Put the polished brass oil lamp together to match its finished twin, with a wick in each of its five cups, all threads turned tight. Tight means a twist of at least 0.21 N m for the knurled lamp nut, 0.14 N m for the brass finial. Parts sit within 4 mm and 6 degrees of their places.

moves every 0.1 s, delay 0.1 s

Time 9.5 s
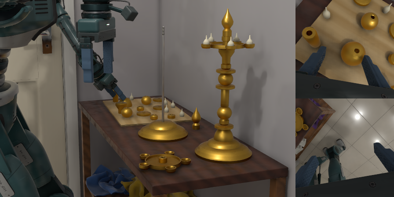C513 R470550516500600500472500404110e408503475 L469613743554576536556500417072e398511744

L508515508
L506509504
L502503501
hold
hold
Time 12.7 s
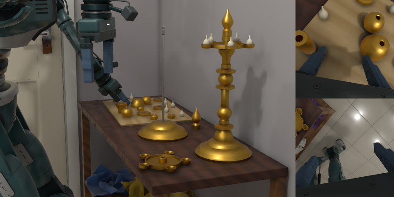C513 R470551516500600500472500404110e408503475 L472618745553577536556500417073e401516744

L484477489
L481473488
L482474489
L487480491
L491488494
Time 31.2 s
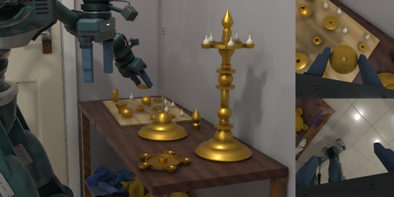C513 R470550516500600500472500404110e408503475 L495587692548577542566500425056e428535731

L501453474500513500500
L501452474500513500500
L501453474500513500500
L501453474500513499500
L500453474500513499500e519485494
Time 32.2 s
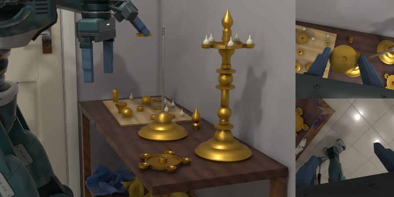C513 R470551516500600500472500404110e408503475 L497537663563577514522500403056e445519726

L518468464500517500500
L526482463500517500500
L531494466500515499500
L527502474500511499500
L519506484500507499500
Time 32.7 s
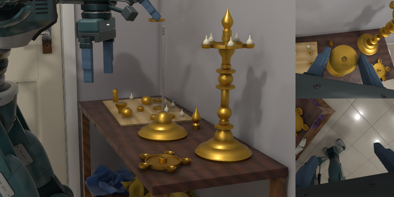C513 R471551516500600500472500404110e408503475 L509526645564577496494500400056e457509717

L510505493499504499500
hold
L500500500500500500500
hold
hold
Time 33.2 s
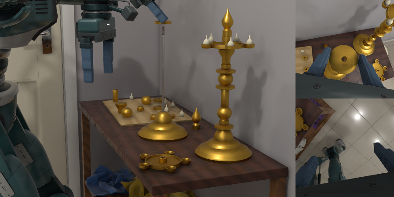C513 R470550516500600500472500404110e408503475 L512527642564577493489500401056e458510715

hold
L501501501
L501503500
L501505500
L500505500
L500504500
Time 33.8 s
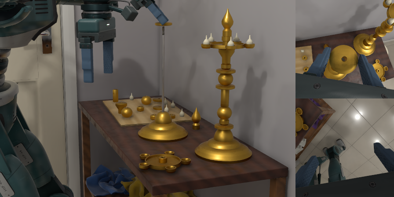C513 R470551516500600500472500404110e408503475 L513529642564577493489500401056e458511715

L500504500
L500504500
L500504500
hold
hold
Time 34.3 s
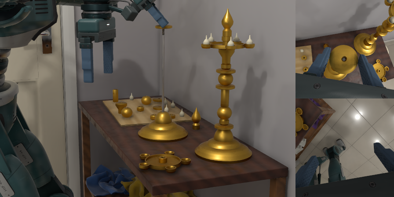C513 R470551516500600500472500404110e408503475 L513531642564577493489500401056e458512715

hold
L500507500
L500516500
L500529500e495512503
L499538500e493516504
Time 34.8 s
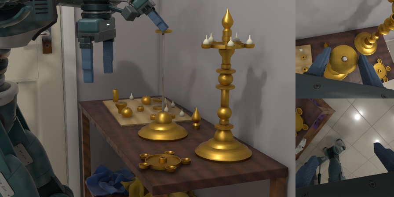C513 R470551516500600500472500404110e408503475 L513536642564577493489500401056e457514715

L500546500e491521505
L500550500e491523502
L500551500499500500500e490523502
L500551500
L500551500
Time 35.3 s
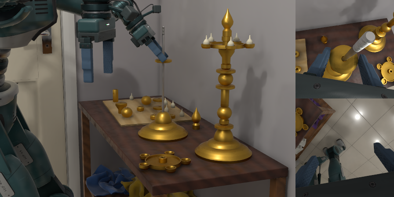C513 R470550516500600500472500404110e408503475 L513561642564576493489499401056e453525717

L500551500
L500551500e492520496
L500550500e493518495
L500545500
L500539500
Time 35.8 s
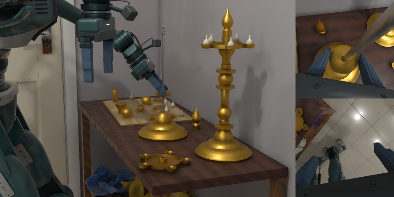C513 R470550516500600500472500404110e408503475 L513589642564576493489500401056e448537715

L500529500
L500518499
L500509500
L500505500500500500515
hold
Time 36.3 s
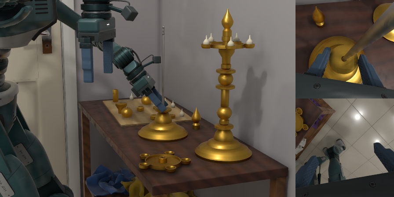C513 R470551516500600500472500404110e408503475 L513600642564576493489500401056e446543713

hold
hold
hold
hold
L494493501
L486484502
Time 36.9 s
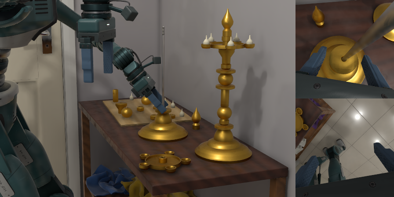C513 R470551516500600500472500404110e408503475 L513600642564576493489500401071e446543713

L477475506500499500500e495489514
L472472512500496501473
L476487526500490501500
L483506540500485500500
L488517547500482500500
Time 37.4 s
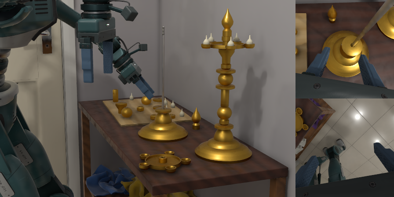C513 R470551516500600500472500404110e408503475 L501591650564577499499500400054e441539720

L490519547500481501500e479499515
L490519546500481501500e482497513
L490518544501482500500e483498511
L491515537501485500500e486498509
L494511528500488500500
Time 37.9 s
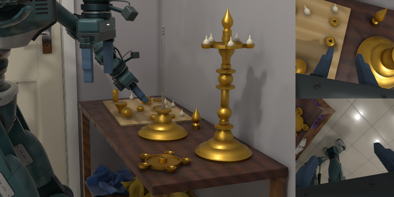C513 R470550516500600500472500404110e408503475 L495601674561577520531500405044e430539728

L496507517500493500500
L498504509500496500500
hold
hold
L500500500
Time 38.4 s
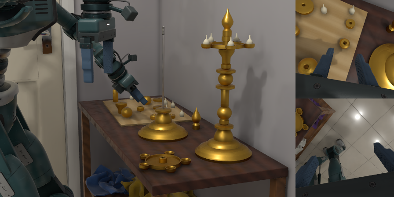C513 R470551516500600500472500404110e408503475 L493603681559577526541500409044e426538730

hold
L501501500
L505507502
L511514504
L518523507
L522528509
L520526508
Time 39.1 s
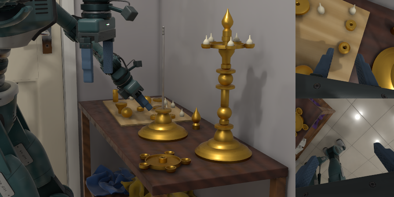C513 R470551516500600500472500404110e408503475 L499611683559577526541500409044e428540728

L515520506500501500500
L510513504
L506507502
hold
hold
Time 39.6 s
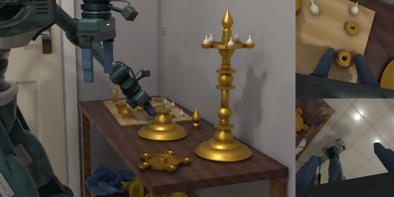C513 R470551516500600500472500404110e408503475 L505619686559577526540500408044e430544725

L500500500500500500460
L500500500500500500460
L500500500500500500460
L500500500500500500467
hold
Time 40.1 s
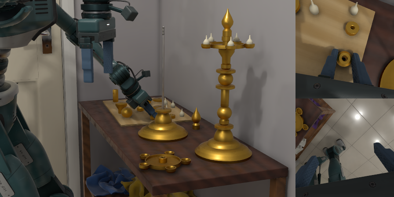C513 R470551516500600500472500404110e408503475 L505619686559577525540500408028e430544725

hold
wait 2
L500490500
L500478499e502489506
L503464495500501500500e504484508
L505456491500503500500e505483508
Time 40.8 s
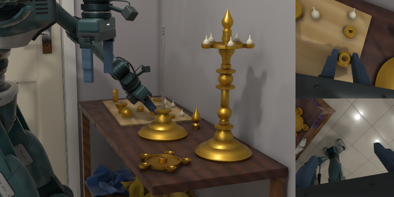C513 R470550516500600500472500404110e408503475 L505613686559577525540500408027e430542726

L508451487500505500500e507483506
L510450484501507500500e509483504
L511449482501508500500e511483502
L510450482500508500500e511484501
L510450482500507500500e513484499
